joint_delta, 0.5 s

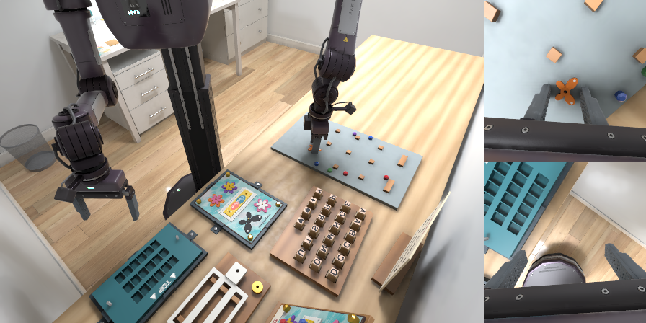R joints 13 -1 -16 95 -19 -99 35, 519 -104 110, 17 -6 -98, -1 -100 6, 110. L joints 62 100 -115 113 -39 -14 0, 213 456 24, 0 0 -100, 99 -11 0, 41. Torso joints 838. Base. Camera 876 243 646, -69 -4 -72, 0 100 -5

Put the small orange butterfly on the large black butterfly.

L500501501500498501500484 B500500500
